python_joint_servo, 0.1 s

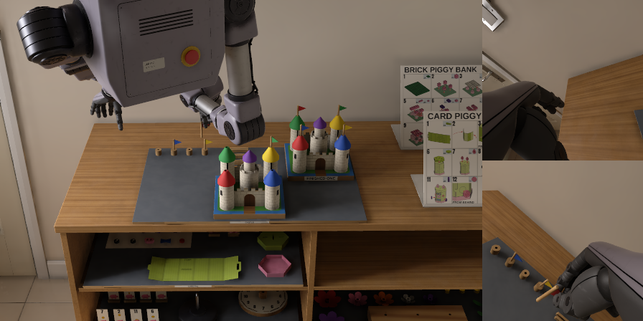R joints -7 6 95 -14 -54 32, 445 -351 176, 2 -2 -100, 91 -42 3, 0, tips 15 42 124, 21 54 125, 5 53 125, -12 41 57, -27 38 52. L joints 53 -23 8 136 33 -135, 615 -95 183, 0 0 -100, -100 0 0, 96, tips 15 12 123, 26 -105 124, 5 -106 125, -16 -106 122, -40 -102 103. Torso joints 709. Base. Camera -1355 562 1251, 74 -43 -52, -51 -86 -1
right.servo_j([-0.114, 0.101, 1.653, -0.247, -0.946, 0.558])
right.gripper.move(0.000)
right.move_thumb(0.015, 0.042, 0.124)
right.move_index(0.021, 0.054, 0.125)
right.move_middle(0.005, 0.053, 0.125)
right.move_ring(-0.012, 0.041, 0.057)
right.move_little(-0.027, 0.038, 0.052)
left.servo_j([0.928, -0.407, 0.139, 2.382, 0.584, -2.352])
left.gripper.move(0.096)
left.move_thumb(0.015, 0.012, 0.123)
left.move_index(0.026, -0.105, 0.124)
left.move_middle(0.005, -0.106, 0.125)
left.move_ring(-0.016, -0.106, 0.122)
left.move_little(-0.040, -0.102, 0.103)
torso.move(0.709)
base.move(0.000, 0.000, 0.000)

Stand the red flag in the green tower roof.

right.servo_j([-0.280, 0.143, 1.869, -0.198, -0.981, 0.518])
right.move_thumb(0.017, 0.056, 0.118)
right.move_index(0.020, 0.047, 0.122)
right.move_middle(0.005, 0.047, 0.122)
right.move_ring(-0.012, 0.042, 0.056)
right.move_little(-0.027, 0.039, 0.052)
left.servo_j([0.927, -0.407, 0.141, 2.380, 0.583, -2.351])
